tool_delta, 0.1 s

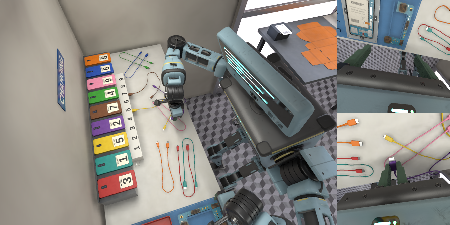R 28 914 541, 0 100 -1, -28 1 96, 15. L 190 764 58, 0 100 -2, -27 1 96, 110. Base. Camera 1857, 0 85 53, 100 0 0

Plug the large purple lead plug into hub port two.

R499476501501500500485 L500500500
